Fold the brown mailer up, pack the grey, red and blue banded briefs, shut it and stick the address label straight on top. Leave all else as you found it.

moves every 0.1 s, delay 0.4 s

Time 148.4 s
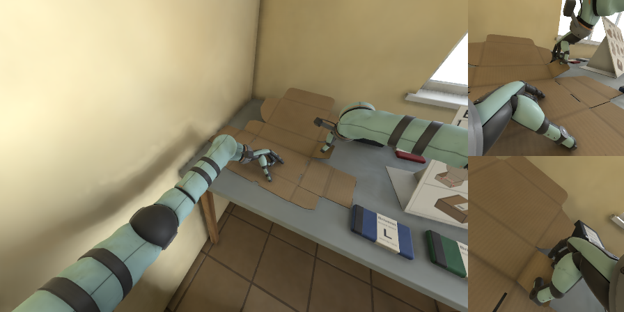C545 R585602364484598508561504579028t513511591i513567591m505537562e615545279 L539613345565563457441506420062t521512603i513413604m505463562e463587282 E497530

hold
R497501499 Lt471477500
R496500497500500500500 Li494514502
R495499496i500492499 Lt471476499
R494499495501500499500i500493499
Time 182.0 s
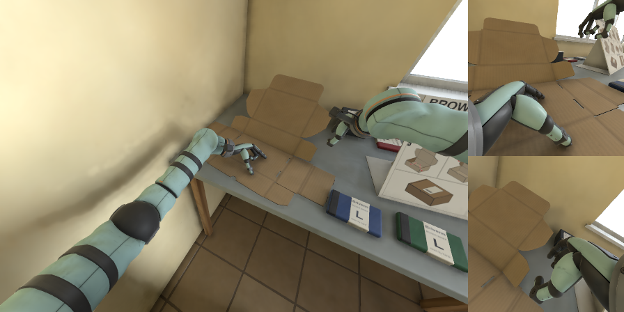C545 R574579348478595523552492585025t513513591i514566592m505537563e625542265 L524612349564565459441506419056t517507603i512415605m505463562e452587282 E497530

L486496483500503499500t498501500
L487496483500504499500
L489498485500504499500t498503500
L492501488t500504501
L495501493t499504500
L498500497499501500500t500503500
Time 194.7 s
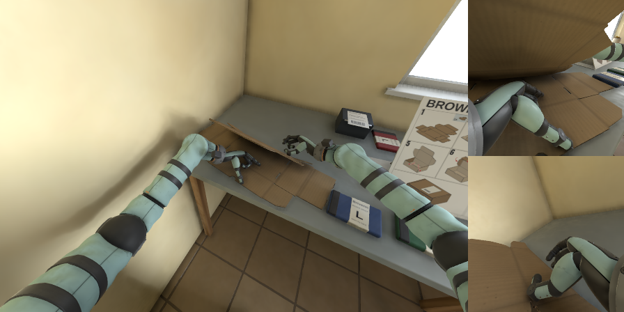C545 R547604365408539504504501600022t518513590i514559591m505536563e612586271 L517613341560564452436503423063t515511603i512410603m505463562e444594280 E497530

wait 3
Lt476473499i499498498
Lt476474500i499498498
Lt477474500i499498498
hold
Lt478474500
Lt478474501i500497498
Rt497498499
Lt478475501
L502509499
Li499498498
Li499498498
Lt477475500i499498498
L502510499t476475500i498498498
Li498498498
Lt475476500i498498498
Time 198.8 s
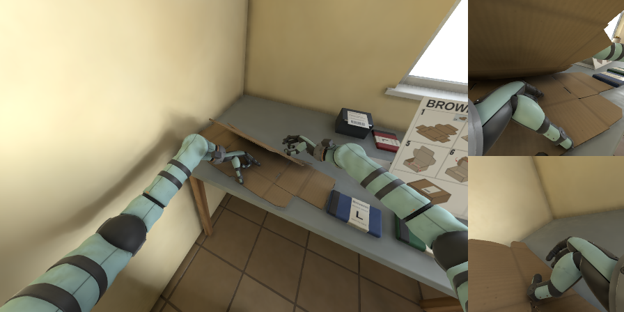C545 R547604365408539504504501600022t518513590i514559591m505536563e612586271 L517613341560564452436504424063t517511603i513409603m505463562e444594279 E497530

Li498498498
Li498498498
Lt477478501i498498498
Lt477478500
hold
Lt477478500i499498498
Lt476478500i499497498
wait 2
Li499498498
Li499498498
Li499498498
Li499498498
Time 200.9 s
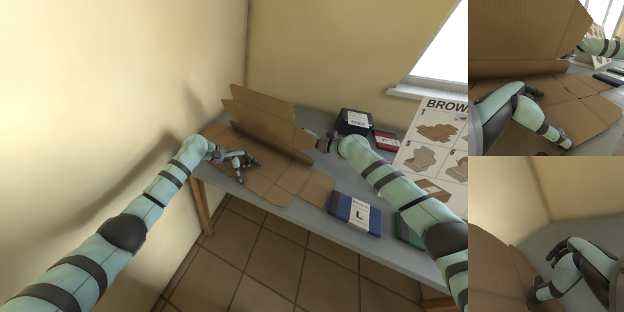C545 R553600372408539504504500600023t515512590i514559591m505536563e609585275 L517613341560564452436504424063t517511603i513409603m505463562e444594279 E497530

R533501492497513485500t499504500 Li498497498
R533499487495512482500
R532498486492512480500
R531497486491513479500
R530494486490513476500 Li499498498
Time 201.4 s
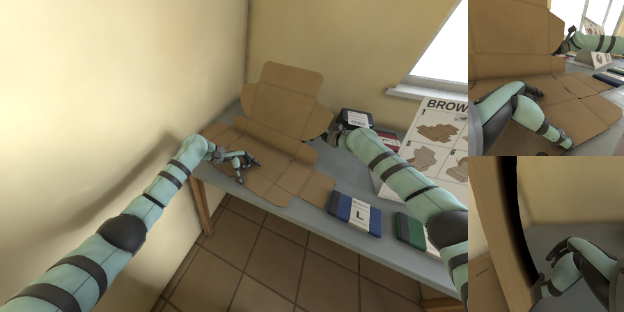C545 R567602380417553519522500598017t515518590i514559591m505536563e609579278 L517613341560564452436504424063t517511603i513409603m505463562e444594279 E497530

R528489486489512474500 Lt476479500i499498498
R518485484491510477500t500498500i500501500 Li499498498
R502482479494506484500 Li499498498
R490481476496503490500t500497500i500502500 Li499498498
R484481474498502495500 Lt475478500i499498498
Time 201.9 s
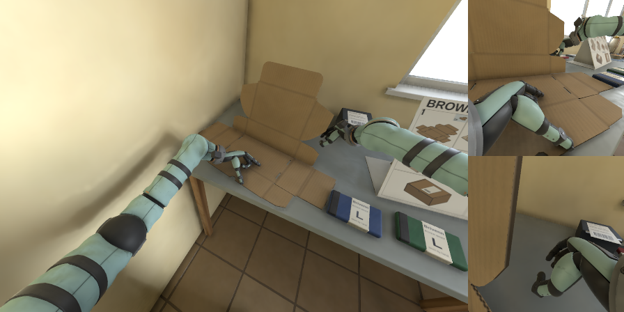C545 R586601372451584525545499589015t514520590i514559591m505536563e622560271 L517613341560564452436504424063t516511603i513409603m505463562e444594279 E497530

R481482474499501498500t500498500i500503500 Li499497498
R480482474499501498500e503485494 Lt475478499i499497498
R480482474t499497500i499503500 Lt475478499
R479482474499500499500 Lt474478499
R480482474499500498500t500497500i500502500 Li499498498
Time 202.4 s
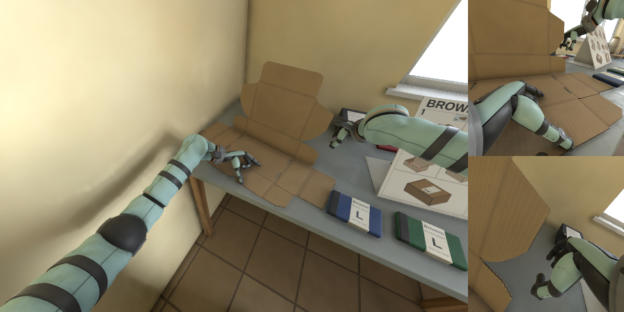C545 R585592359474594523553493585019t514517590i514561591m505536563e625549267 L517613341560564452436504424063t517511603i513409603m505463562e444594279 E497530

R480482474499501498500i500501500 Lt474479499i499498498
R484486481i500501500 Li499498498
R492494492 Li499498498
Lt475480499i499498498
Li499498498
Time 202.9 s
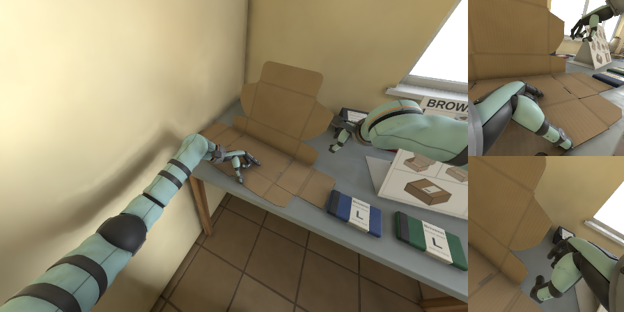C545 R575582344478594525554491584024t513514590i514565591m505536563e627542263 L517613341560564452436503423063t516511603i513409603m505463562e444594279 E497530

Li499498498
Li499497498
Li499497498
hold
Lt475480499
R500501502
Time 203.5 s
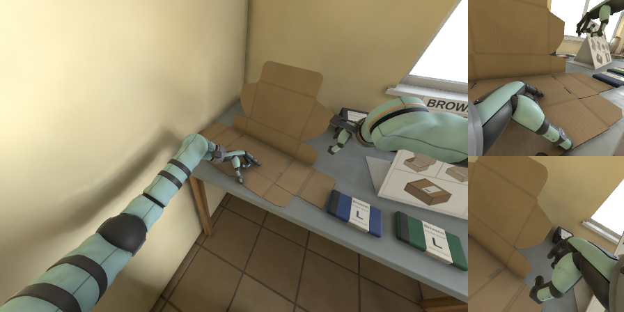C545 R572579340478595524554491584025t514513590i513565591m505536563e627540263 L517613341560564452436504423063t516511603i513409603m505463562e444594279 E497530

hold
Lt476480499
L502508499
L503497499503501498500t477480500
L504486499504502499500t478480500
R500499500 L505480500506503500500t481484499i501500500
L505478500507505503500t490493498i501501500
R499497497 L504481501509505506500t498500499
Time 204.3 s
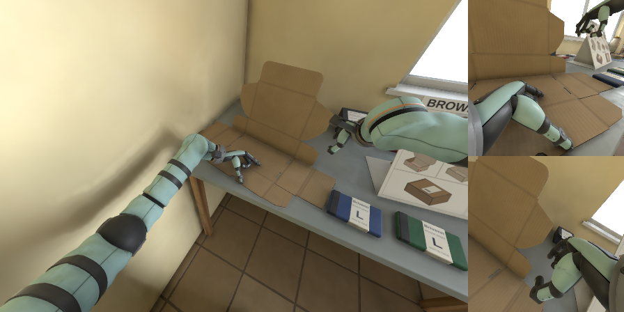C545 R572579341478595524554491584025t514513590i513565591m505536563e627540263 L517612341560564452436504424062t514511603i512409603m505463562e444594279 E497530

L502487503511504509500t512513501i500499500
L502491504512504510500t516516500
L502492505512504510500t516513500
L502492505512504511500t509507499
L502492504511504510500
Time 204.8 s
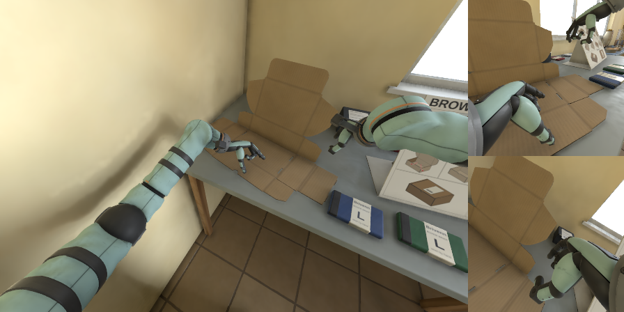C545 R572579339478595524554491584025t514513590i513565591m505536563e627539261 L519603341551574456430507429044t494494603i513413605m505463562e444589281 E497530

L501494502506503506500
L499497499502501502500
L499499499
hold
hold
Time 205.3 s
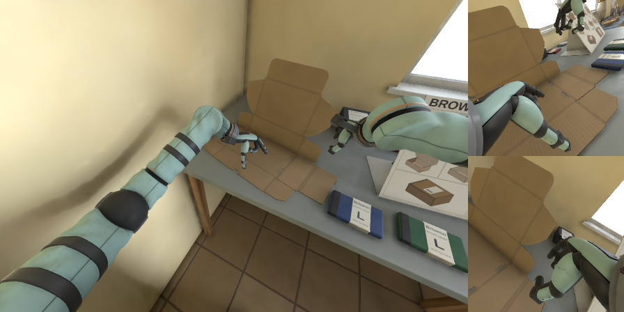C545 R572579340478595524554491584025t514513590i513565591m505536563e627539261 L520600345532590470423506436061t512510603i513411604m505463562e447580285 E497530

L499499498
hold
R498499499 L497499498
R495499500500499499500 L494499499500499500500 B500499497
R491499502 L491499499 B500498494
R488499503500498500500 L488499499500498500500 B501497491
R484498503500497500500 L484498499500497500500 B501496488
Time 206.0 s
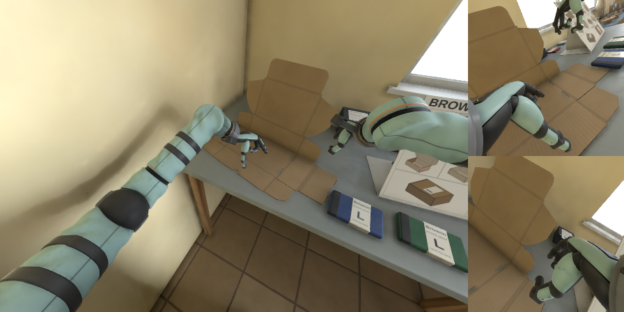C545 R572579340478595524554492584025t514513590i513565591m505536563e627539261 L520600345532590470423506436061t512510603i513411604m505463562e447580285 E497530

R480498504500497500500 L480499499500497500500 B501495486
R477499504500497500500 L477499498500497500500 B501495484
R475499505500497500500 L474499497500497500500 B501494481
R472498505501496500500 L471498497500497500500 B501494480
R471498505501496500500 L471499497499496500500 B501493479
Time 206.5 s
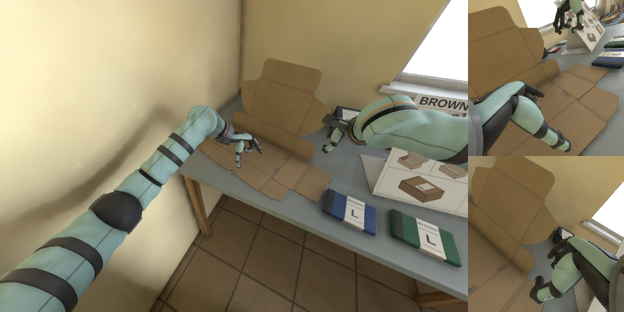C545 R567579341478595523551491585025t514513590i513565591m505536563e625541265 L515600345532590472425506434061t512510603i513411604m505463562e442582285 E497530

R470498504500496500500 L470499497499496500500 B501493478
R471499504500495501500 L470498496500496500500 B502493478
R470499504500495501500 L470499495500496500500 B502493478
R470499503500496500500 L471500495499496500500 B501493478
R472498502501496500500 L473499495500496500500 B501493479
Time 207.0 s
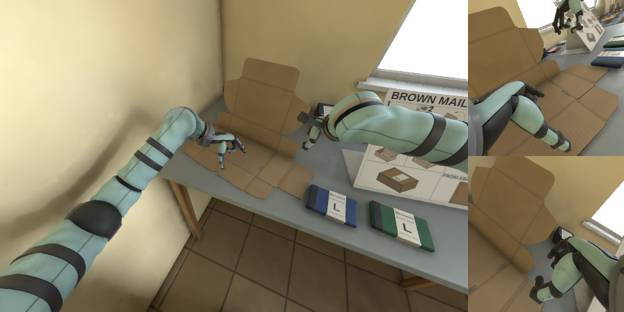C545 R553579344477595522546491589025t514513590i513565591m505536563e617545275 L501600344534590474430506429061t512510603i513411604m505463562e431586281 E497530

R474497501501496500500 L475498494500497500500 B501494481
R477499501500497500500 L477498495499497500500 B501495483
R479499500500497500500 L479498496500497500500 B501495485
R483498500 L483499496500498500500 B501496487
R487498500500498500500 L488499496 B501497490
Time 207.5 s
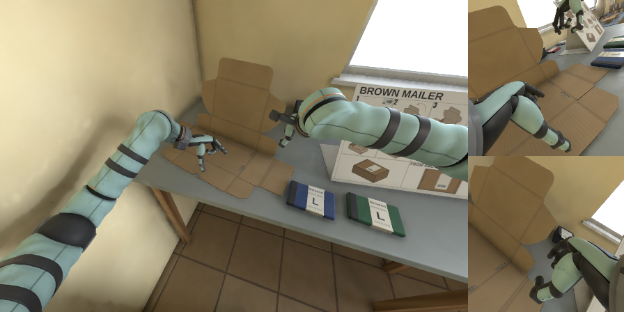C545 R537579346475595519538491592025t514513590i513565591m505536563e607547284 L485600342537590477436506423061t512510603i513411604m505463562e418589276 E497530

R491498499 L491499497500499500500 B500497493
R495499499 L495499498 B500498496
L498498498
R499498499
hold
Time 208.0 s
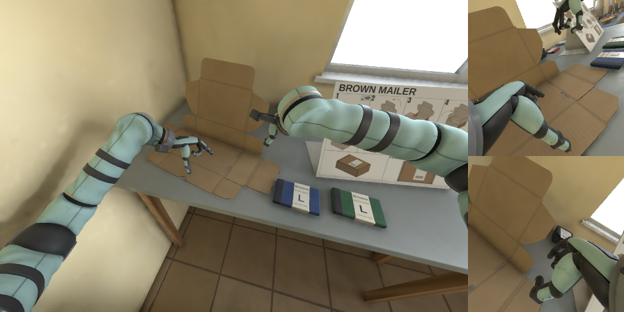C545 R527579347474595518534492594025t514513590i513565591m505536563e600548290 L475600340537590478439506421061t512510603i513411604m505463562e411589271 E497530

hold
hold
L507495516506508510500
L513492532511517520500
L516491537513520524500
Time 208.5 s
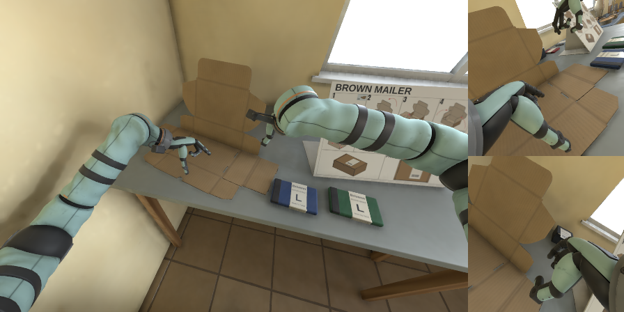C545 R525579347474595518533492594025t514513590i513565591m505536563e599548290 L474600339538590479440506420061t512510603i513411604m505463562e410590271 E497530

L517491538514519525500
L516491537515519525500
L514492534514518523500
L509494520509511515500
L503496505505504506500
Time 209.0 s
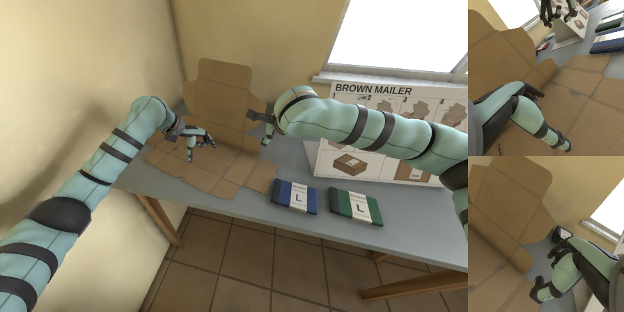C545 R525579347474595518533492594025t514513590i513565591m505536563e599548290 L477599351511598485424499435061t512510603i513411604m505463562e421578282 E497530

hold
hold
hold
R499498499 L499498498 B500500499
R497498499500499500500 L497498497 B500501497
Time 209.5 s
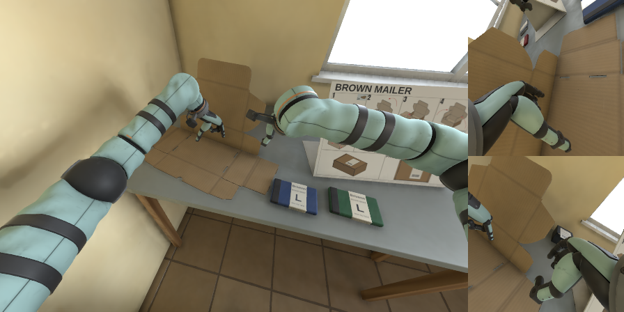C545 R525579347474595518533492594025t514513590i513565591m505536563e598548290 L481596366478598504413482453061t512510603i513411604m505463562e440563290 E497530

R495498499 L494498497500499500500 B500501495
R492498499500499500500 L491499496500498500500 B501502493
R491499500500498500500 L490499496500498500500 B501502490
R489499500500497500500 L487499496500498500500 B501502488
R489498500500497500500 L487498495500497500500 B501503487
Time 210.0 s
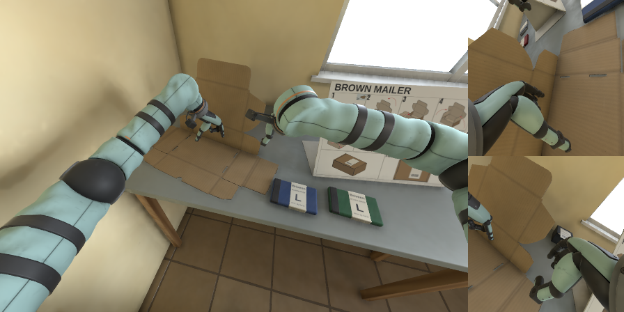C545 R525579347474595517533492594025t514513590i513565591m505536563e598548290 L480596366478597505413483453061t512510603i513411604m505463562e439564290 E497530

R487498500500497500500 L486498494500497500500 B501504485
R485499499501497500500 L483499494500497500500 B501504483
R484498499501496500500 L481498494500496500500 B501504482
R484498500500496500500 L481498493499496500500 B501504481
R483498500500496500500 L481498492499496499500 B502505480
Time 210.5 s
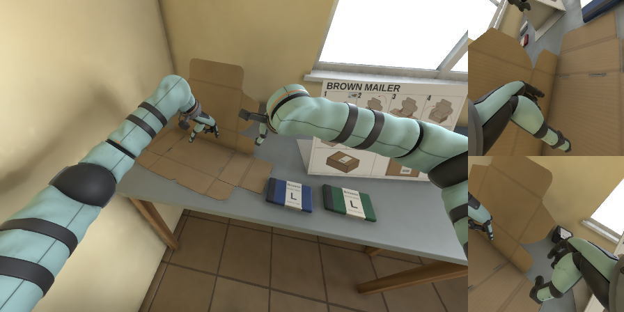C545 R520579347473595516529492595025t514513590i513565591m505536563e595549292 L475596364478597504416483449061t512510603i513411604m505463562e433566289 E497530

R482499499500496500500 L480499492500496500500 B502505479
R481499498500496500500 L478499492500496500500 B501505477
R481498498500495501500 L478498491500495500500 B501505477
R481498497501495501500 L479497490500495500500 B502506477
R481498497501495500500 L479498490499495500500 B502506477
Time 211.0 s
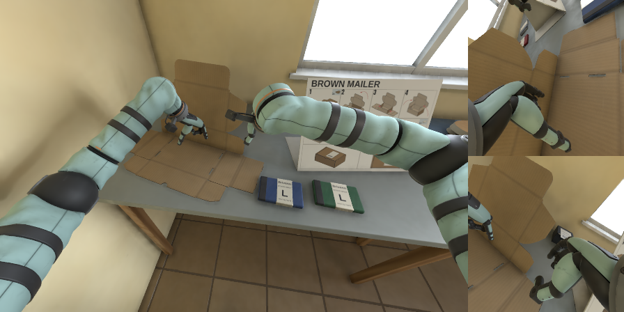C545 R511579348473595514522492597025t514513590i513565591m505536563e589550295 L465596361478598502419483444061t512510603i513411604m505463562e424570286 E497530

R481499498500496500500 L478500490499495500500 B502505477
R481499497500496500500 L480499489500496500500 B502505477
R482498497500495500500 L481498489500496500500 B501505477
R482498496500495500500 L481498489500496500500 B501505478
R483498495500496501500 L482498489500496500500 B502505479
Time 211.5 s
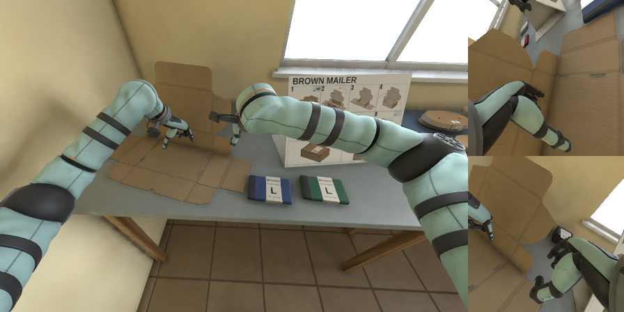C545 R501579347471595512513491599025t514513590i513565591m505536563e582551297 L453596357478598500425483436061t512510603i513411604m505463562e414572282 E497530

R484498496500496501500 L483498490499496500500 B502505479
R486499497501496500500 L484498491499496500500 B501505481
R487498496501497500500 L486499490500496500500 B501504483
R488497496500497500500 L487498490500497500500 B501503484
R489498496500497500500 L489498491500497500500 B501503485
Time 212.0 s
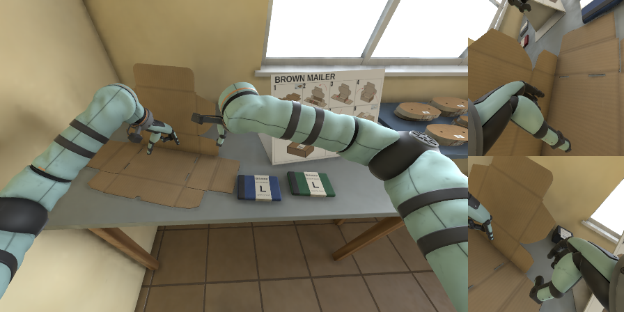C545 R489579345470595509504492600025t514513590i513565591m505536563e574551299 L442596351478598498431483430061t512510603i513411604m505463562e403574275 E497530

R491499497500497501500 L491498493 B501503487
R493499497 L492498494500498500500 B501503489
R494499497500499500500 L494498495 B501502492
R496498497500499500500 L495498495500499500500 B500502494
R498498498500499500500 L497498496 B500501495
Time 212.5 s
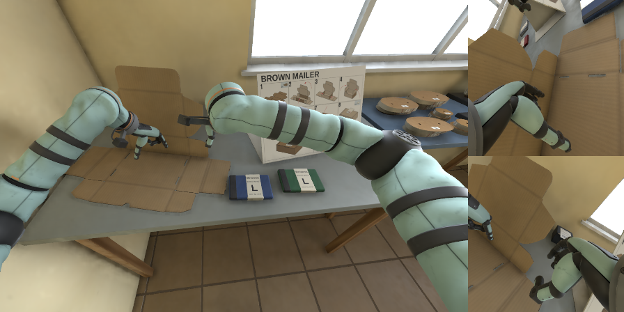C545 R483579344470595508498492600025t514513590i513565591m505536563e569552300 L435596346478598497435483426061t512510603i513411604m505463562e398574270 E497530

L499498497500499501500
hold
hold
hold
hold
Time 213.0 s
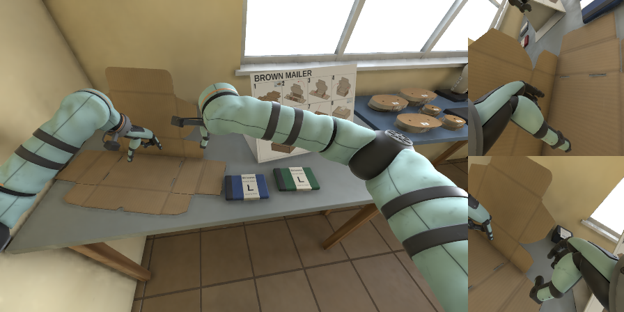C545 R479579343470595506496492600025t514513590i513565591m505536563e566552300 L431596344479598496437484424061t512510603i513411604m505463562e395574267 E497530

R487503479501499498500i500501500 L493500500500508498500
R473508459502498496500t500499500 L486501501501515496500
R467509452503497495500 L483502502501517494500
R467510452503497495500t499498500i499501500 L483502502501518494500
R467511453502497495500 L483503502501518495500
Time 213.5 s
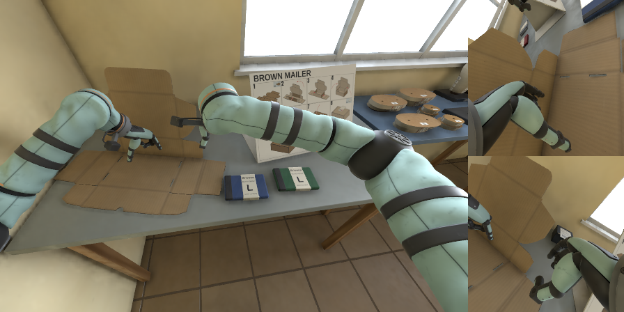C545 R479579342470595507496492600025t514513590i513565591m505536563e566552300 L430596344478598497436483425061t512510603i513411604m505463562e395574267 E497530

R468513455502498495500i500502500 L484502502501518496500
R466520463501500492500 L484502502501518495500
R465525473499502491500t500499500i500501500 L485502502501516495500
R478517485499502494500e467513487 L491500501501510497500
R494504495e489520494
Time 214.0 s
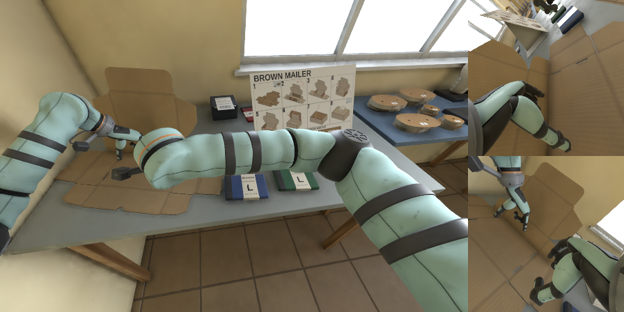C545 R461586316478597510489487599028t513512590i513567591m505536563e550551299 L421599346489599504413492451061t512510603i513411604m505463562e394575266 E497530

R497504498500501499500e492522494 L500498499500502500500
R483521497498504494500e470511484 L493500501500508499500
R472531496498506490500 L488501502500513497500
R481519496499504494500 L491501500500509497500
hold
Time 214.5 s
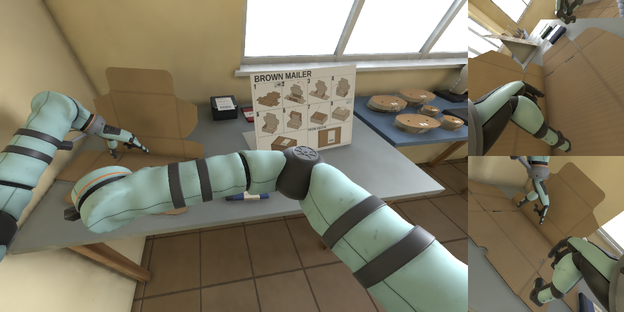C545 R450595307489599511490488599029t513511590i513568591m505536563e531556293 L416600347496600507405499469061t512510603i513411604m505463562e397574269 E497530

R503498499
hold
hold
hold
R500497498 L501498498
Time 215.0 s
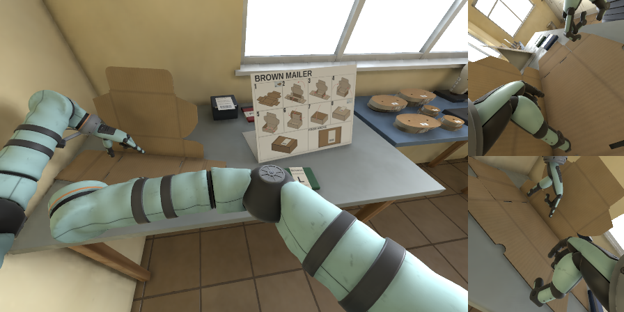C545 R442604305500600508495492600029t513511590i513568591m505536563e519559285 L413601348501600507402502482061t512510603i513411604m505463562e400571273 E497530

L503498498
hold
hold
hold
R501506500e498499499 L500507500
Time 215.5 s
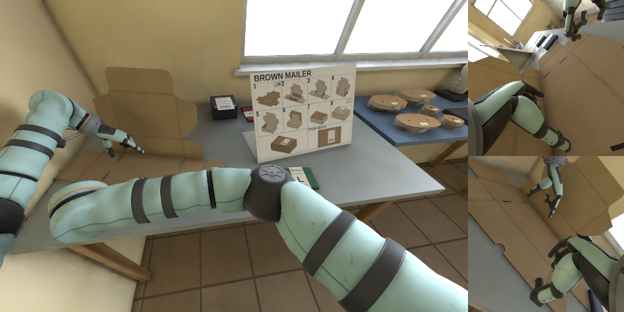C545 R442604305499600509495491600029t513511591i513568591m505536563e518559285 L413601348501600507402502482061t512510603i513411604m505463562e400571273 E497530

R501513500e498498499 L500517501
R501514501 L500520502
R500513501500501500500 L500518502501500501500
R501507499e497510496 L501510500
R501501498501500500500
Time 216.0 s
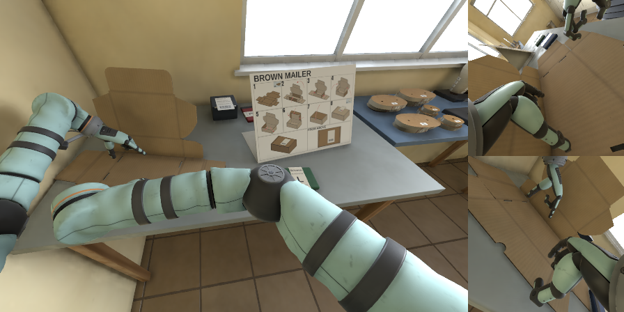C545 R441607305499600509495491600029t513511591i513568591m505536563e518559285 L413604348501600507402502482061t512510603i513411604m505463562e400572273 E497530

hold
hold
hold
hold
R502498499
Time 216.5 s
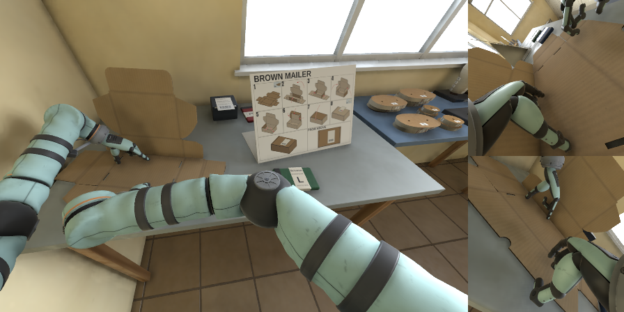C545 R441612306500600509496491599029t513511590i513568591m505536563e517562284 L412611349500600507402502482061t512510603i513411604m505463562e402574274 E497530

R503498499 L502497498
hold
L502497499
R501498499
L501498498
L501499498
L501502498
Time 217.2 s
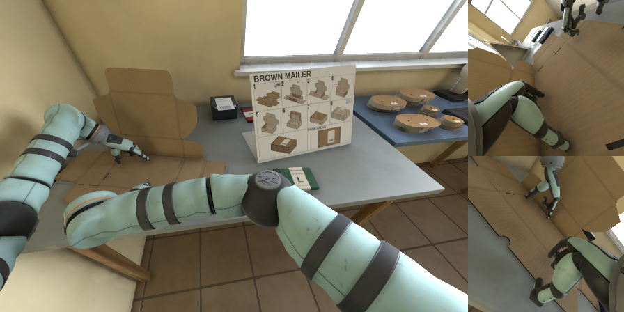C545 R442612306500600509496491599029t513511590i513568591m505536563e518562284 L413611349500600508402501482061t512510603i513411604m505463562e402574273 E497530

L501504498
L501505498
L501506498
L500508498t501499501
L500510499
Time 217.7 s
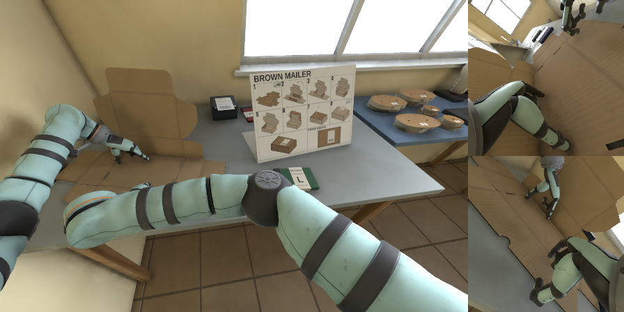C545 R442612306500600509496491599029t513511590i513568591m505536563e518562284 L413611349500600507402501482061t512510603i513411604m505463562e403574274 E497530

L499511499t502497501i501500500
hold
R500499501 Lt503496501
Li502501501
L500511499t504496502
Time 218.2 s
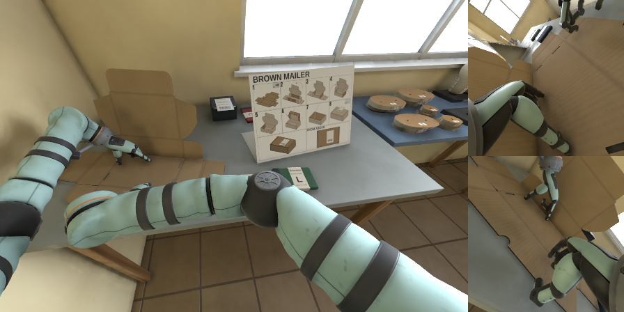C545 R441612307500600510496490599029t513511591i513568591m505536563e517562285 L412613350499600508402501482063t511513602i512411604m505463562e403575275 E497530

hold
R500500501 Li502502501
R499505501499500500500 L500512499t504495502
R498509501e498500499 L499513499
R499506502 Lt504494502
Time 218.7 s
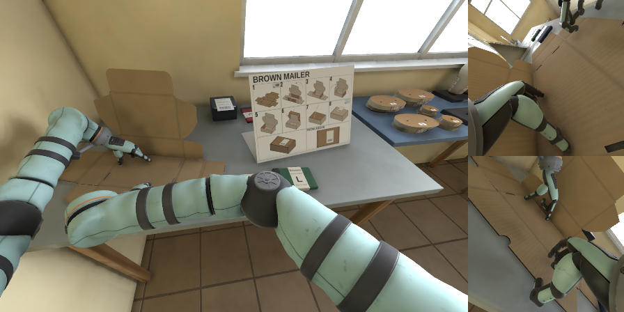C545 R441612307500600509496490599029t513511590i513568591m505536563e517562285 L412613350500600508402501482063t512512602i512410603m505463562e403575275 E497530

R500501503 Lt504493502
R500499505
R500499507e500494501
R501499507e501493501 L500513498t505492503
R501499507 Lt505491503
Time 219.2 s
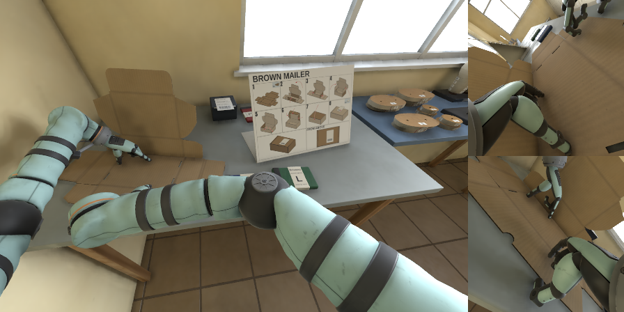C545 R441614307500600509496491600029t513511591i513568591m505536563e516562285 L412612351499600508402501482064t512513602i513411604m505463562e403575276 E497530

Li502502501
Lt505491503
Lt506490503i503503501
hold
hold
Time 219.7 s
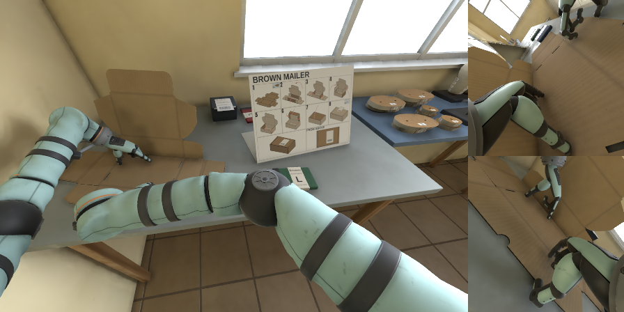C545 R441615310500600509496491600031t513509591i513568591m505536563e516561285 L412613351499600508402501482063t512513602i512410604m505463562e403575276 E497530

R500498502501499500500t500503499 Lt507489503i503504502
R500497500e500493502
R500495500502500500500
R500494501504501500500 Lt507488504i503504502
R500491502506500500500t499502499
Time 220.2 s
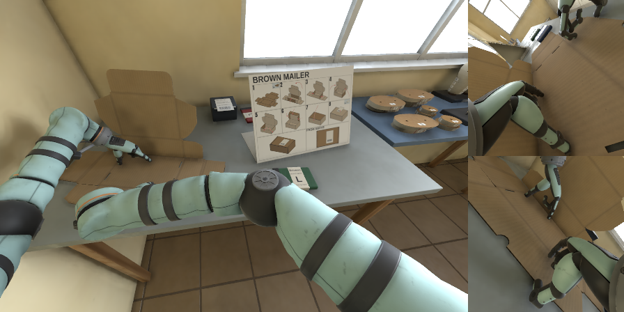C545 R441615310499600509496491600031t513509591i513568591m505536563e516561285 L412613351499600509402501482064t512512603i512410603m505463562e403575276 E497530

R500488502508500500500e500500500 Lt507487504i503504502
R500487503509500500500e500503500 Li503505502
R500488502508500500500t500499500e500503500
R501488502509500500500e500502500 L500513498t507487504
R501488502509500500500e500502499
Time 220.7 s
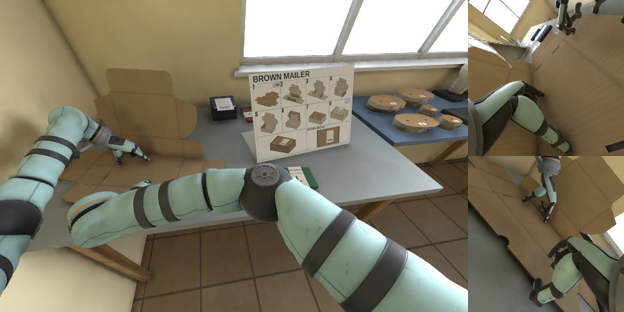C545 R441611309499599516495484599029t513510591i513568591m505536563e516558285 L412612351499600508402501482063t512512603i513410604m505463562e403575276 E497530

R500489504509500500500
R500489505508500500500 Lt506487504
R500489505508500500500 Lt506486504i502506502
R501491505508500500500e501503501
R501495503
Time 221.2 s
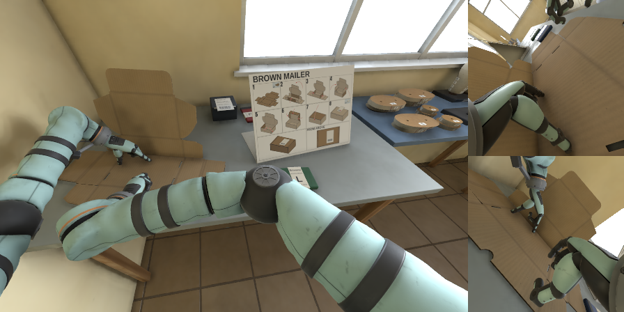C545 R441604311498594533496467594029t513510591i513568591m505536563e516559285 L412613351499600508402501482063t513511603i513410604m505463562e403575276 E497530

hold
Li502507502
hold
Lt507486503
Li502508503
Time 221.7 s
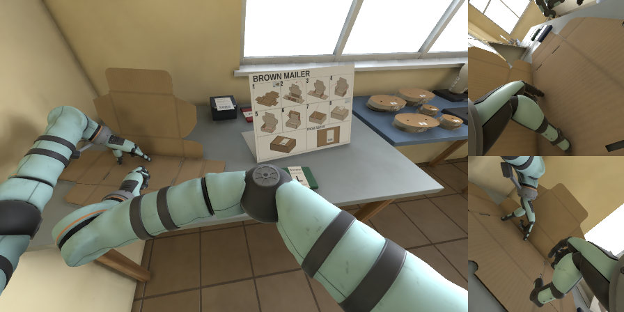C545 R441600313498590544496456590029t513510591i513568591m505536563e516559285 L412612350499600508402501482062t513511603i513410603m505463562e403575275 E497530

R499501502
R499501503 Lt507484503i502509502
hold
R500500501
Li501511503
Lt506484504i501513504
Li501516504
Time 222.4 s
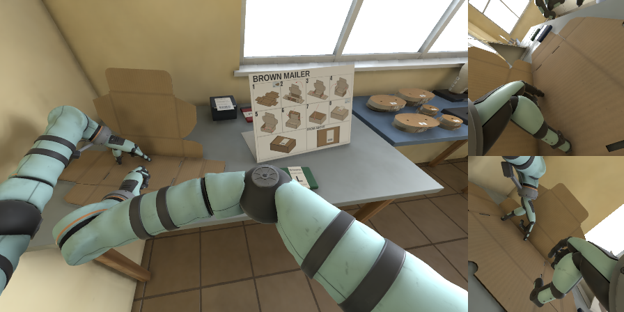C545 R441600314498590543496456590029t513510591i513568591m505536563e516559285 L412612350499600508402500482063t513512603i513410603m505463562e403575275 E497530

Lt507483504i502517504
R499501497496500500500 Li502516504
R498506487488500500500e499495499
R498512482480500500500e498490500
R498520488476500499500e499492501 Lt506482504
R499523496479500499500e500502501 Lt506481504
